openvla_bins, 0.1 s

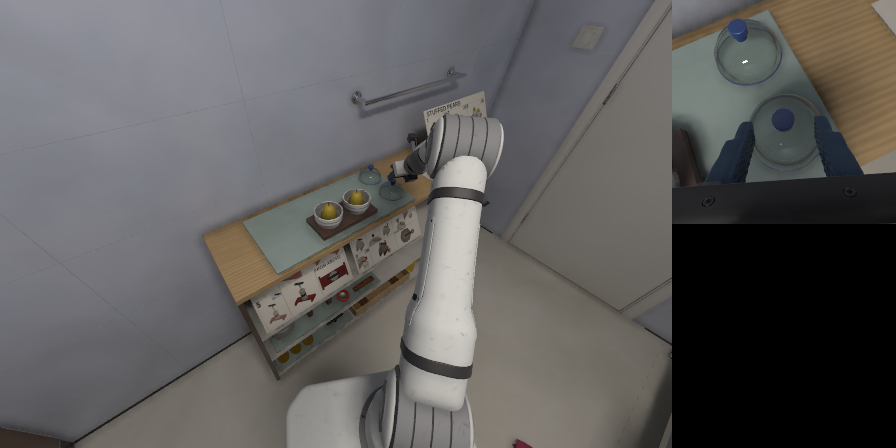R 232 -180 981, -17 11 98, 97 -17 18, 51. Camera 1472, 0 -71 -70

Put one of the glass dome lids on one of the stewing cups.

127 130 133 128 128 128 117
